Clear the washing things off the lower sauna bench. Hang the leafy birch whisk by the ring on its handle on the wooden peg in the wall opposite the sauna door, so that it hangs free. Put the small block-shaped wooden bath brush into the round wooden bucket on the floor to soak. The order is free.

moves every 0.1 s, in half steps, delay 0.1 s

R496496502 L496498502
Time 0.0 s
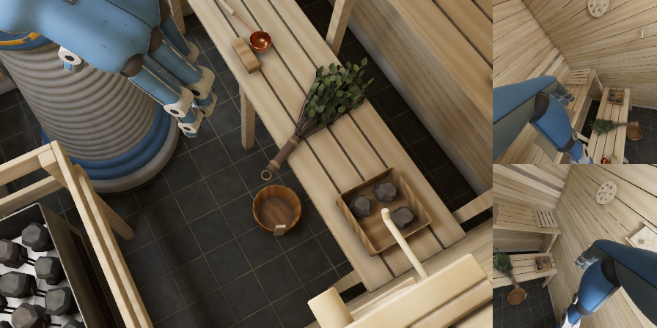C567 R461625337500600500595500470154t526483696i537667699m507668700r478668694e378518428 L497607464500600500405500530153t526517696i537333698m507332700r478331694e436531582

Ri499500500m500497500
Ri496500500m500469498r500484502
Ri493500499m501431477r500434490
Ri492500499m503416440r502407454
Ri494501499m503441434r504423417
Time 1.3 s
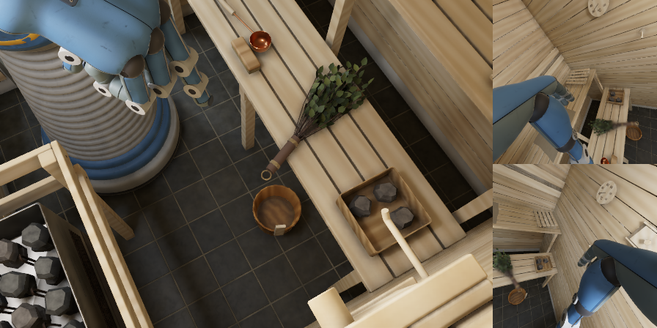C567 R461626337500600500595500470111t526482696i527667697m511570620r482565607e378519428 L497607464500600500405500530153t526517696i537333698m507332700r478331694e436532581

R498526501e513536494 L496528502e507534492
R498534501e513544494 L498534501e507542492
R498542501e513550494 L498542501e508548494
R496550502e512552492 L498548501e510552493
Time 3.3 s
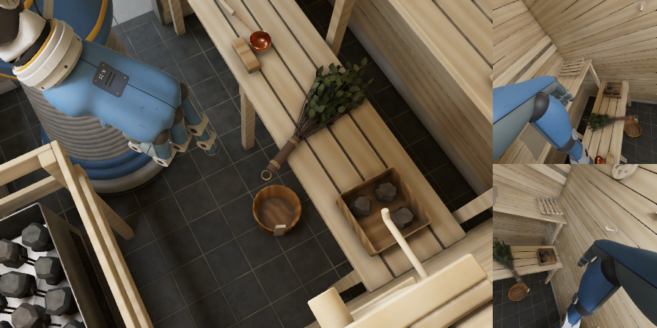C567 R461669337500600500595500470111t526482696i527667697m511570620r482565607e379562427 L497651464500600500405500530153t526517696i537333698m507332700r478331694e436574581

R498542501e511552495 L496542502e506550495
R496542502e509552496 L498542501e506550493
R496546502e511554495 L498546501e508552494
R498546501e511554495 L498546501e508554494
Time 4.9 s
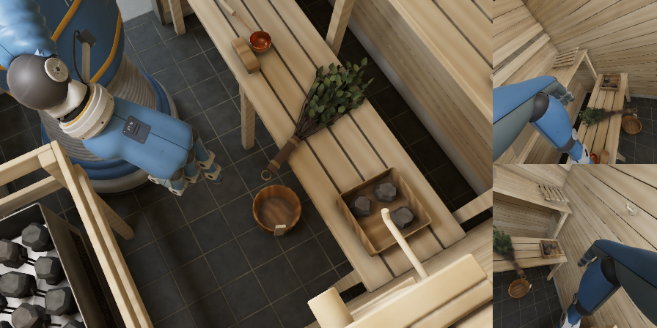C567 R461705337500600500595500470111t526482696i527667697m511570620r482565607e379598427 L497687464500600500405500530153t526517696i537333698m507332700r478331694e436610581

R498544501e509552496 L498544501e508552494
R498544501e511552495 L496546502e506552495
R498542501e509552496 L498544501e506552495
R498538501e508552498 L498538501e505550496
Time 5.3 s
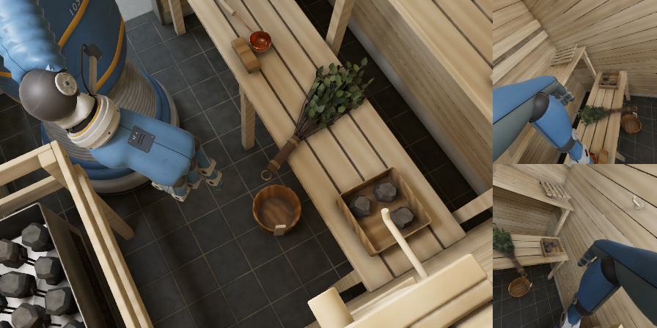C567 R461714337500600500595500470111t526482696i527667697m511570620r482565607e379607427 L497696464500600500405500530153t526517696i537333698m507332700r478331694e436619581

R498532501e506550499 L498532501e504548494
R498524501e508540498 L496524502e505538496
R496516502e510526498 L498516501e506526495
R498506501 L498506501
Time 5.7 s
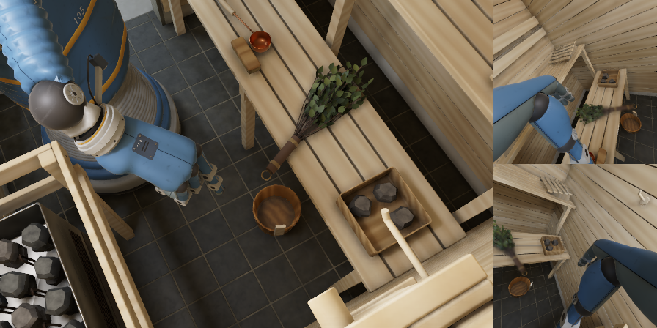C567 R461720337500600500596500470111t526482696i527667697m511570620r482565607e378613428 L497701464500600500405500530153t526517696i537333698m507332700r478331694e436625581

R498502501
hold
hold
hold
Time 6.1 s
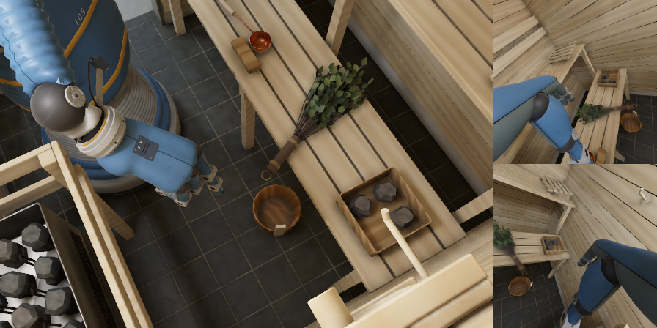C567 R461721337500600500595500470111t526482696i527667697m511570620r482565607e379614428 L497702464500600500405500530153t526517696i537333698m507332700r478331694e436626581

hold
R506508522504496498500t500505501i500495501
R514522544508494498500t500511502i500488503
R525538572513488498500t500514502i500487502
R533546588517486499500t500511501i499485501e514506487
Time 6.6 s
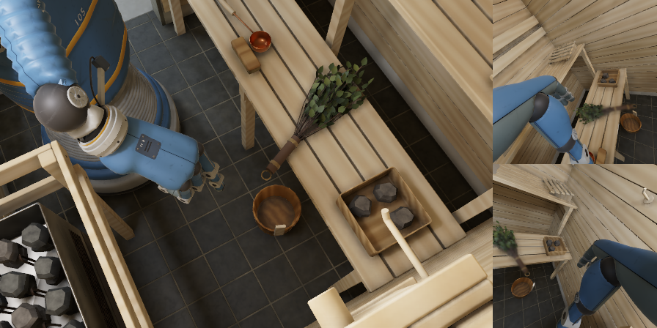C567 R463723342500600503596500473099t526490698i527658700m511570620r482565607e379614428 L497703464500600500405500530153t526517696i537333698m507332700r478331694e436626581

R537552600520484499500t500507500i499489500e515506480
R538554604521484499500t500504499i500490499
R536556604521482497500t500504499i500490499
R538556604522482496500t500509500i500489500e523506460
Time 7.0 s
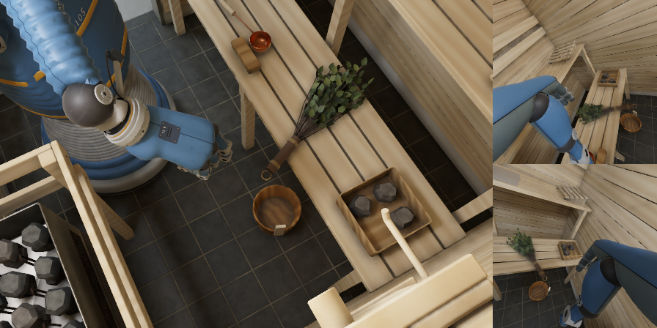C567 R469732358499599513598503481081t526500699i526644700m511570620r482565607e380615427 L497703464500600500405500530153t526517696i537333698m507332700r478331694e436627581

R538558604522484496500t500512500i500488500e512500432
R538556604523484498500t500511500i500494500e515502424
R536556604523482498500t500510500i500495500e527510432
R536554604522482496500t500503500i500499500e543522446
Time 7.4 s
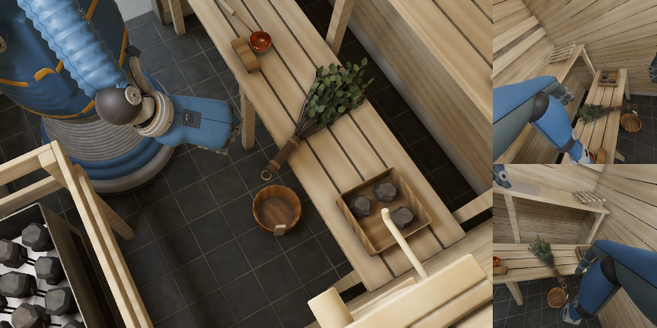C567 R477745381497596527600505494061t526514698i526630699m511570620r482565607e384616417 L497703464500600500405500530153t526517696i537333698m507332700r478331694e436627581

R536556604521482497500t500504500i500492500m500500498r500500498e550528452
R536558604521484497500t500502500i500499500m500500499r499500500
R535558605521484499500t500504500
R535560605521484499500i500499500r500500501
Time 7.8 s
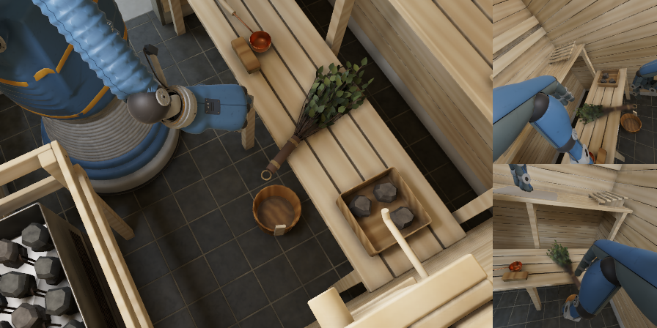C567 R483754398494593537600505505054t527518698i526625700m511570619r482565606e390619412 L497703464500600500405500530153t526517696i537333698m507332700r478331694e436627581

R535558605521482499500t500509499i501491499m500500497r501500496
R533560606521482499500t500502500i500501500m500500501r501500500
R532560604520482499500r500500501
R530562605520484499500
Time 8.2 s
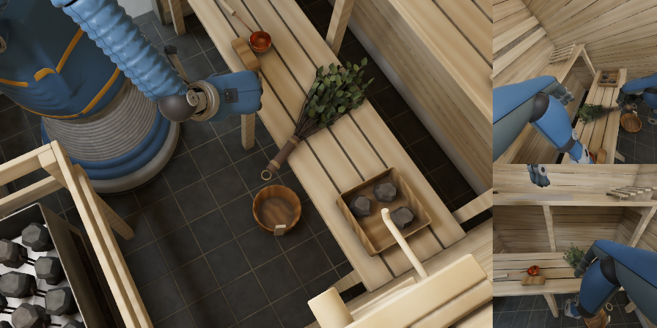C567 R490767421486586549598504520047t527524698i527624699m511570619r482565605e405631407 L497703464500600500405500530153t526517696i537333698m507332700r478331694e436626581

R529560608520482499500
R527562609520482499500
R527562607518482500500e573586490
R526564605516482501500e571592495
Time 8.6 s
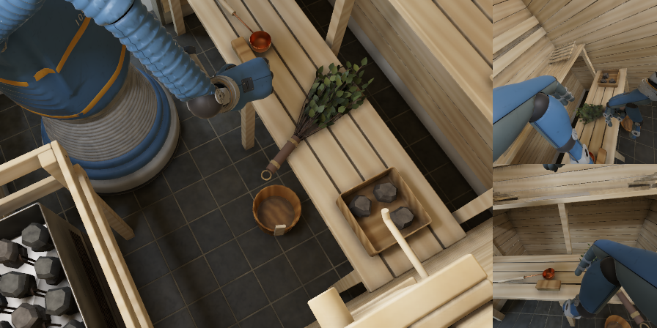C567 R495778442478580556594503533051t527522698i526627699m511570620r482565606e418644406 L497703464500600500405500530153t526517696i537333698m507332700r478331694e436626581

R526566605516484501500e568598481
R527572602516486501500e564604472
R525580594513488500500e561610480
R523586586510492498500
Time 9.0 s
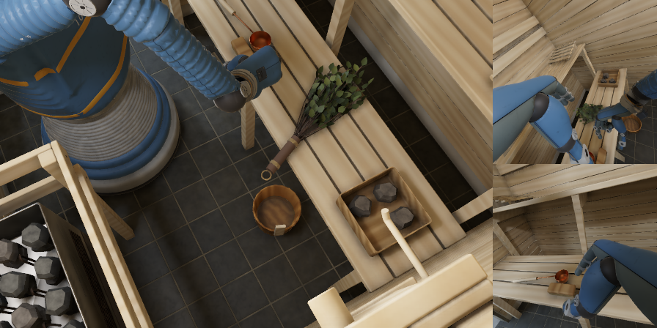C567 R499791462468573560589503545051t527522698i526627699m511570620r482565606e430662404 L497703464500600500405500530153t526517696i537333698m507332700r478331694e435626581

R519594577507496497500e550612494
R516596566505500497500e542610482
R513582547e532594483
R510562531e523572491 L496498497
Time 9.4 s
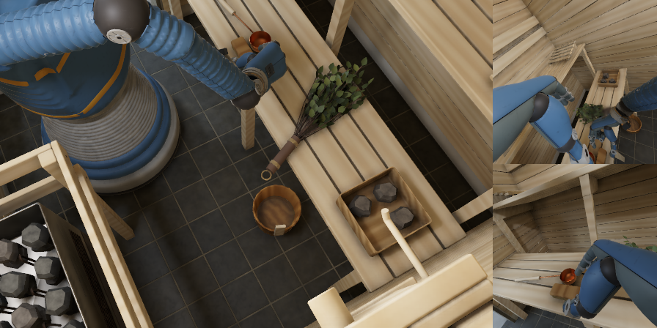C567 R502808476463570561587502550051t527522698i526627699m511570620r482565606e437680404 L497703464500600500405500530153t526517696i537333698m507332700r478331694e435626581

R507534514
hold
hold
R499496498
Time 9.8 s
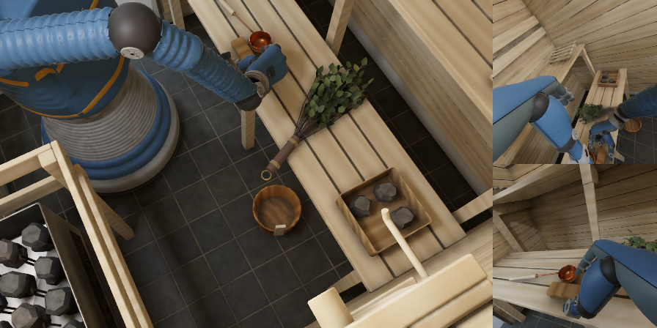C567 R504815479465570562587501549051t527522698i526627699m511570620r482565606e439684404 L497703464500600500405500530153t526517696i537333698m507332700r478331694e435626581

hold
hold
hold
R496496497
R495494498
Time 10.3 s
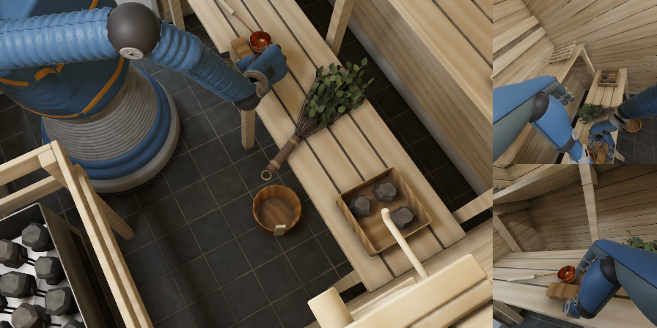C567 R504815479466571562588500548051t527522698i526627699m511570620r482565606e439684404 L497703464500600500405500530153t526517696i537333698m507332700r478331694e436626581

hold
hold
hold
R501510497t500506500i500496500
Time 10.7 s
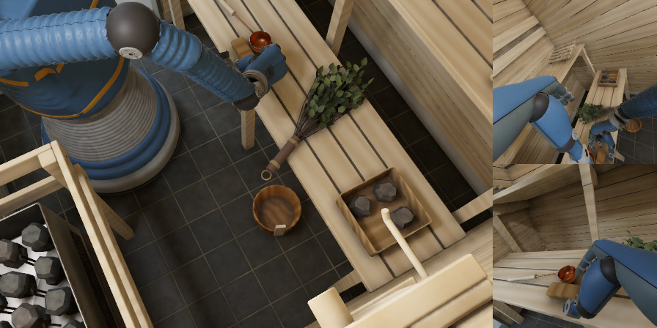C567 R503814479466571562588500548051t527522698i526627699m511570620r482565606e438684404 L497703464500600500405500530153t526517696i537333698m507332700r478331694e436626581

R504526498t500507500i500495500
R505542497i500495500
R506546499t500505500i500495500
R505542497501502497500t500504500i500496500
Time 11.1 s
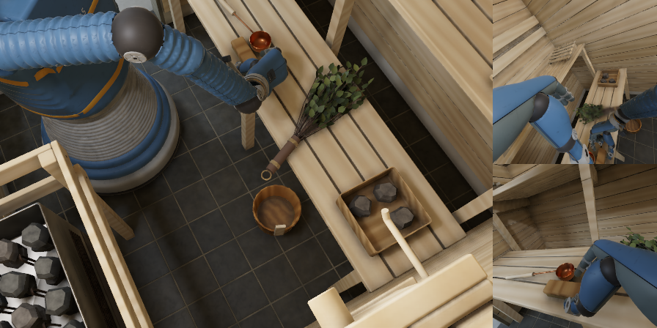C567 R504820479465570562587501548042t527528698i527622700m511570620r482565606e440688404 L497703464500600500405500530153t526517696i537333698m507332700r478331694e436626581

R504534498t500505500i500496500
R501520497t500506500i500496500
Rt500507500i500496500
Rt500507500i500496500
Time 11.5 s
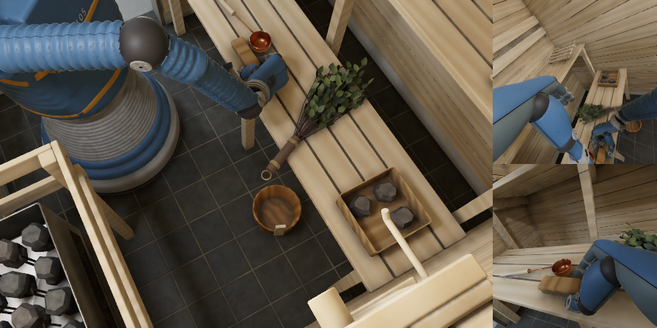C567 R506826478466570563588499548032t527536698i527617700m511570620r482565606e441695404 L497703464500600500405500530153t526517696i537333698m507332700r478331694e435626581

Rt500507500i500496500
Rt500506500i500496500
Rt500501500i500496500
Rt500504499m500500499
Rt501514496i502486497m500500495r500500496
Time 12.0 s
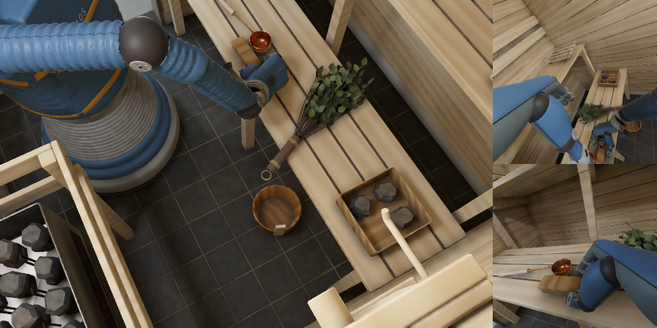C567 R505826478467571562588499548025t527541699i527615700m511570620r482565606e441695403 L497703464500600500405500530153t526517696i537333698m507332700r478331694e436626581

Rt502524494i503478495m500499495r500500495
Rt502525493i503475494m500499495r500500495
Rt502525493i503475494m500500495r500500495
R498492501m500500495r500500495
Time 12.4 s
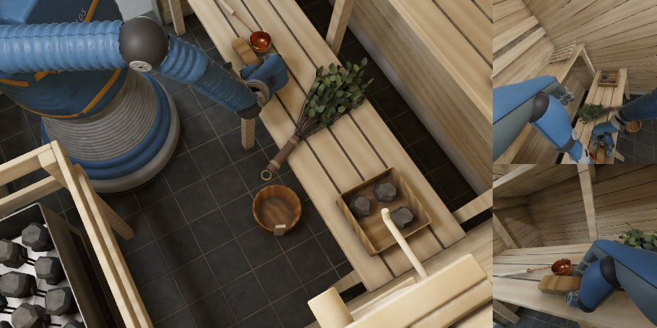C567 R505826478467571562588499548022t527544698i527613700m511569614r482565601e441695404 L497703464500600500405500530153t526517696i537333698m507332700r478331694e436626581

R498472501m500500495r500501496
R496446497m500500495r500501496
R492418488499500498500m500500495r500501496e485438492
R483402475499502494500m500500495r500501496
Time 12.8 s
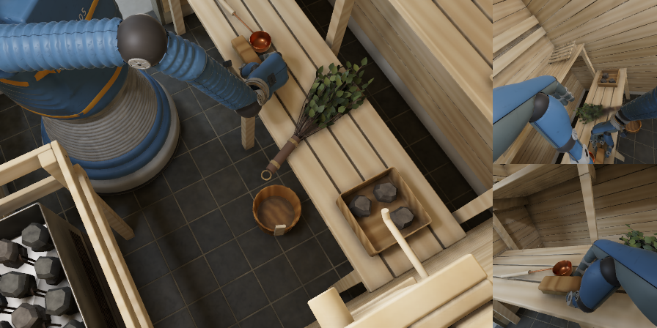C567 R505822479467571563588499547022t526544698i527613699m511570608r482566596e440691404 L497703464500600500405500530153t526517696i537333698m507332700r478331694e436626581

R467406449501504488500
R449422425503504483500m500502497r500502497
R437448401503506479500
R433472392502504477500
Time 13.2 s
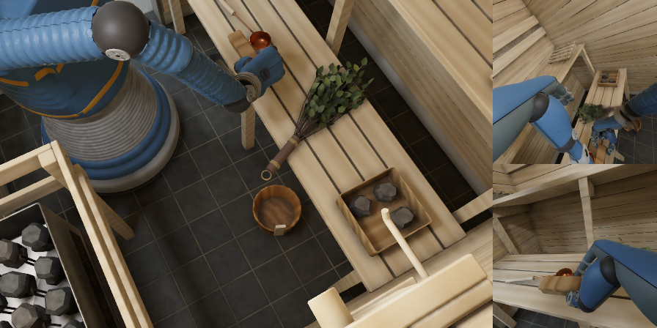C567 R501807470475574563589493544022t526544698i527613699m511570602r482567591e434674395 L497703464500600500405500530153t526517696i537333698m507332700r478331694e436626581

R437500386495504476500
R442524388489502477500e470506410
R453550396483500477500
R462570405476498478500
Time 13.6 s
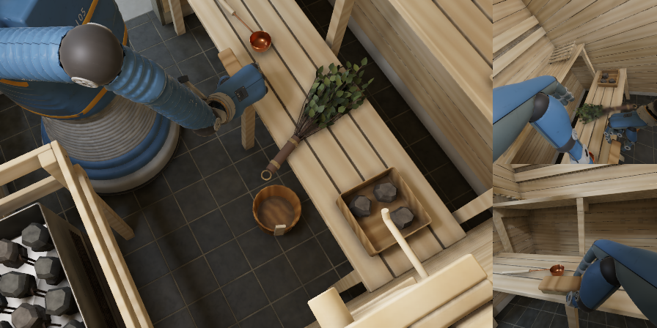C567 R490806447493580560589478541023t526544698i527613699m511572601r482568590e424668371 L497703464500600500405500530153t526517696i537333698m507332700r478331694e436627582

R471588416473498480500
R478598426470498483500
R484604434466498485500
R487608440464498486500
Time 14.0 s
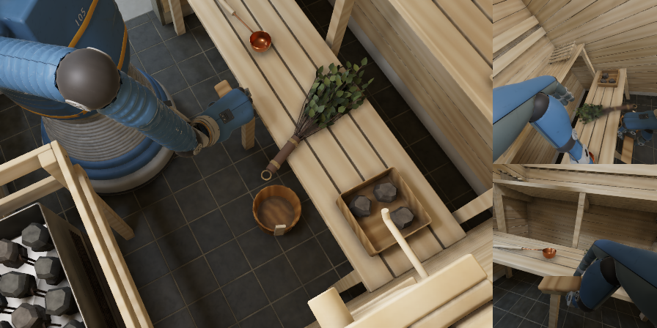C567 R486823431504589545585473545023t526544698i527613699m511572601r482568590e426675367 L497703464500600500405500530153t526517696i537333698m507332700r478331694e436627581

R489610443464500484500
R491610444464500484500
R496610444464500484500
R499610443464502484500
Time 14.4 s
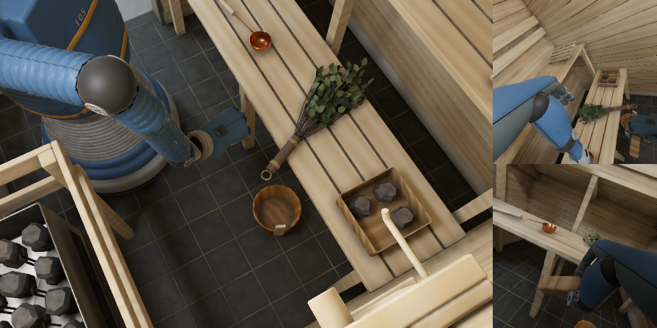C567 R485841421512595528583474550023t526544698i527613699m511572601r482568590e431683371 L497703464500600500405500530153t526517696i537333698m507332700r478331694e436626581

R508610443462504485500
R517608443460506486500
R532604442460508486500
R544598444460510486500
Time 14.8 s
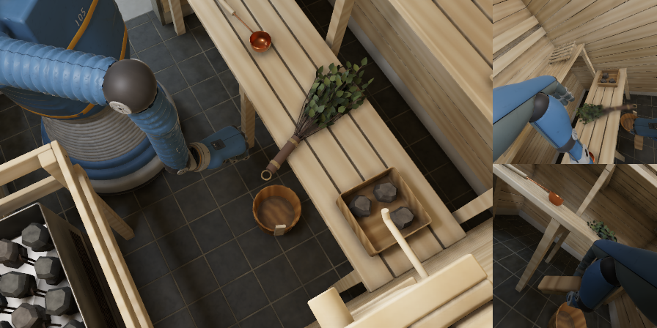C567 R488862409522597506581478554023t526544698i527613699m511572601r482568590e437698380 L497703464500600500405500530153t526517696i537333698m507332700r478331694e436626581

R558590446461514488500
R570582447459516488500
R584572449462520489500e512592576
R592562452462520489500e504592556
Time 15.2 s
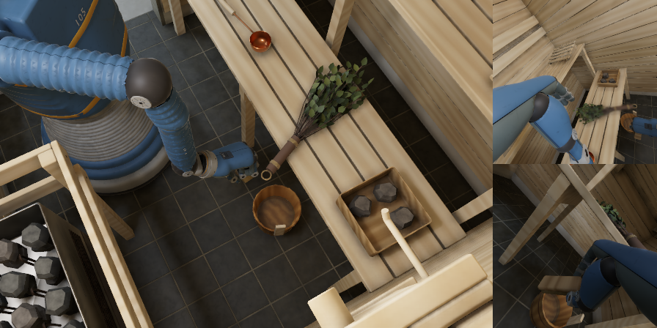C567 R498880397528594482584485552023t526544698i527613699m511572601r482568590e441714393 L497703464500600500405500530153t526517696i537333698m507332700r478331694e436626581

R601552456466522490500e498592537
R602542463469522490500e493590532
R586530472476518491500e491582522
R564518481480514492500e490568520
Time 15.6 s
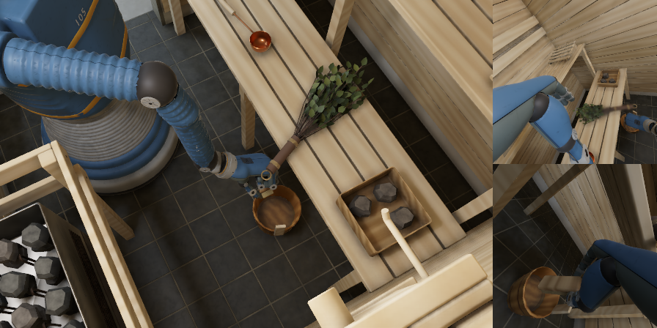C567 R519892386527586457591492541023t526544698i527613699m511572601r482568590e441733401 L497703464500600500405500530153t526517696i537333698m507332700r478331694e435626581

R535506490e493546517
Re495530509
hold
hold
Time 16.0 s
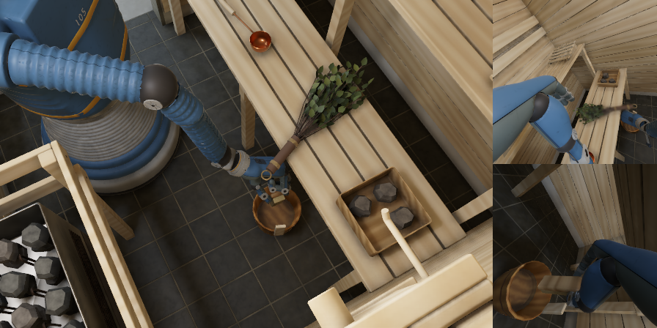C567 R525894383527583450593493537023t527544698i527613699m511572601r482568590e440737403 L497703464500600500405500530153t526517696i537333698m507332700r478331694e435626581

hold
hold
hold
hold
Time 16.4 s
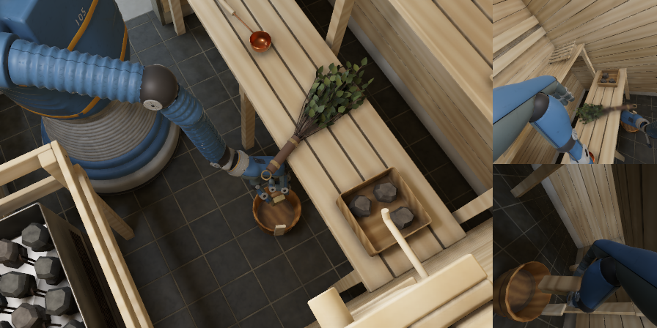C567 R525894384528582450592492538023t527544698i527613699m511572601r482568590e440737403 L497703464500600500405500530153t526517696i537333698m507332700r478331694e436626581

R500496500
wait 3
R500518500
R500542500
R497572499
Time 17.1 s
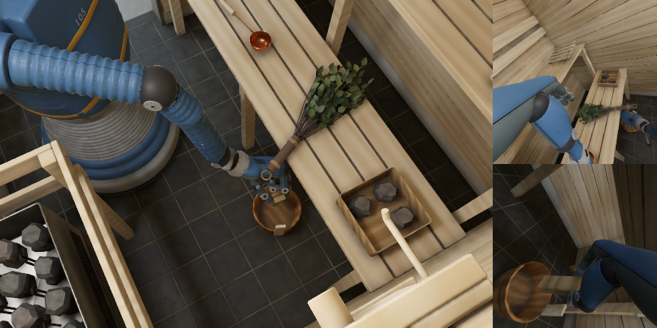C567 R526898383527582450592492538023t527544697i527613699m511572601r482568590e439741403 L497703464500600500405500530153t526517696i537333698m507332700r478331694e436626581

R498584501
R498588501
R500584500
R499576498
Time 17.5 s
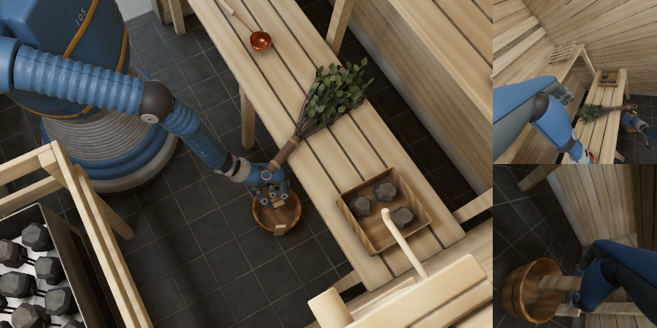C567 R526912383526583450593493537023t527544698i527613699m511572601r482568590e435755403 L497703464500600500405500530153t526517696i537333698m507332700r478331694e435626581

R497566499
R496558500
R496552500
R496544502
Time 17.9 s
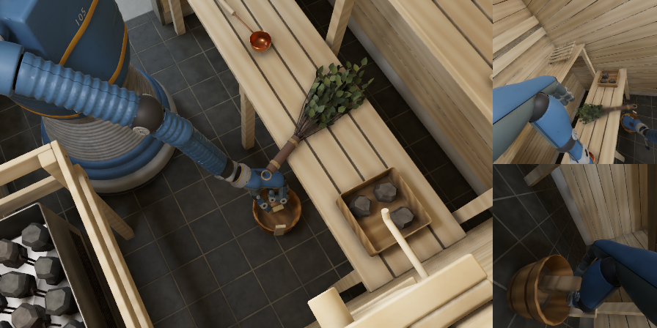C567 R526927383526583450593493537023t527544698i527613699m511572601r482568590e423778404 L497703464500600500405500530153t526517696i537333698m507332700r478331694e436626582

R496534502
R496518502
hold
hold
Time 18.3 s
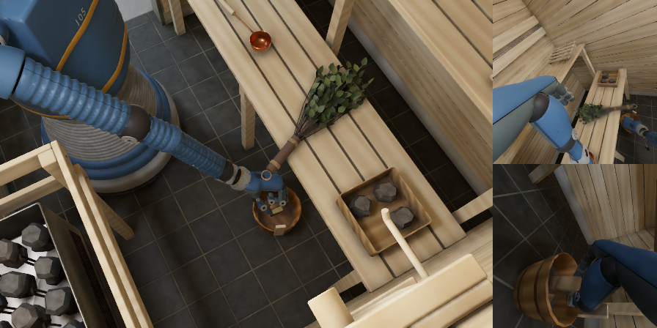C567 R526932383527583450592493537023t527544698i527613699m511572601r482568590e413791405 L497703464500600500405500530153t526517696i537333698m507332700r478331694e436626582

hold
hold
hold
R496492500
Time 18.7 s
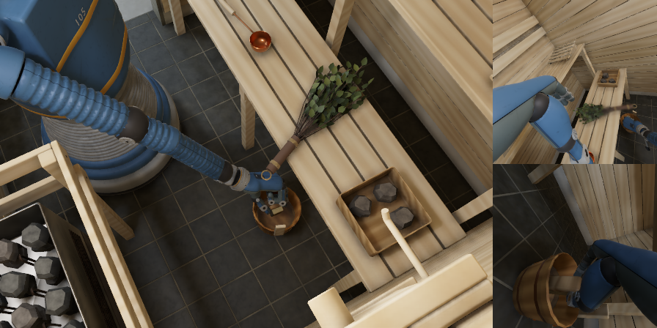C567 R526932383528582450592492538023t527544698i527613699m511572601r482568590e412792404 L497703464500600500405500530153t526517696i537333698m507332700r478331694e436626581

Rt501516497i502483497
Rt500504499i500496499
Rt500499500i500501500
Rt500498500i500502500
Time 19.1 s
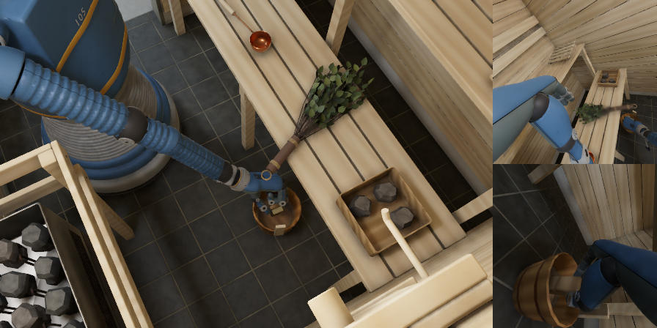C567 R526932383528582450592492538024t526543698i527614700m511572601r482568590e411792405 L497703464500600500405500530153t526517696i537333698m507332700r478331694e436626581

Rt500497500i500503500
Rt500493500i500505500m500500502r500499502
Rt500485500i499511500m500499509r500498508
Ri499507500m500497512r500496510
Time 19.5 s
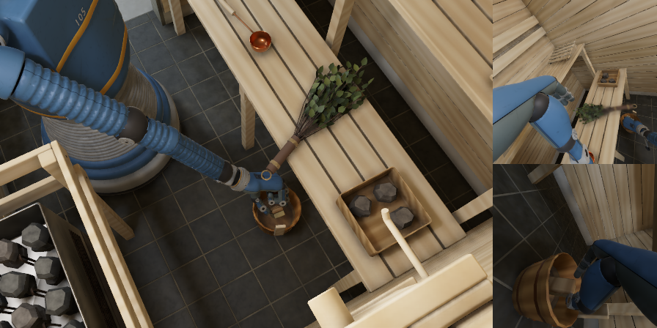C567 R526932383528582450592492538033t526537698i527619700m511571603r482567591e411792404 L497703464500600500405500530153t526517696i537333698m507332700r478331694e436626581

Rt500492500i500503500m500498512r500497510
Rm500500508r500499508
Rm500501505
Ri500499500m500501503r500501503
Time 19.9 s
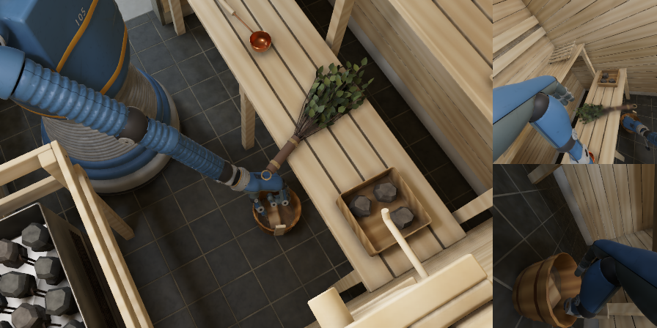C567 R526932383528582450592492538045t526526698i526624700m511569618r482564605e411792404 L497703464500600500405500530153t526517696i537333698m507332700r478331694e436626581

R496488500
R496476500r500500501
R497462499
R496454500
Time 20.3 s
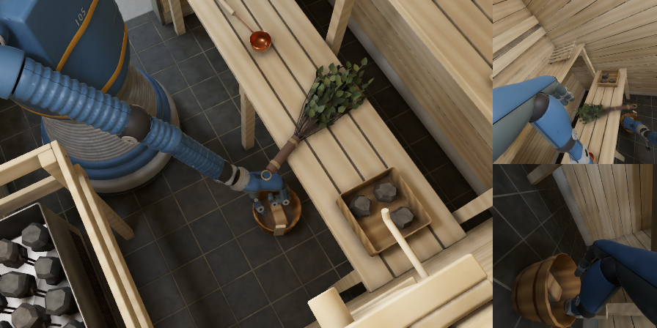C567 R526931384529582451592491538045t526526698i526624700m511570619r482565606e414789404 L497703464500600500405500530153t526517696i537333698m507332700r478331694e436626581

R495442498
R495426498
R495408498e565382487
R487396502501504502500e561374484
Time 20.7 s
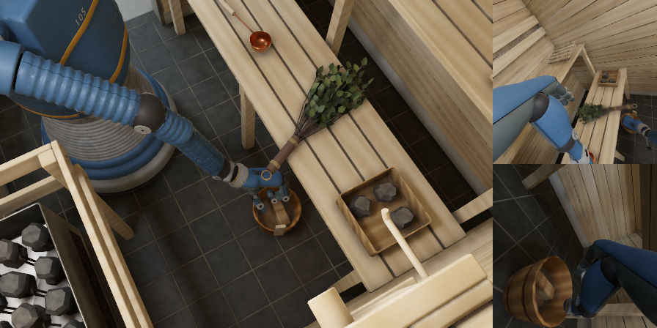C567 R526917384530582451592489539045t526526698i526624700m511570619r482565606e430765403 L497703464500600500405500530153t526517696i537333698m507332700r478331694e436626581

R478390504504508498500
R462388514506510495500
R449390518507512492500
R436396524510514489500
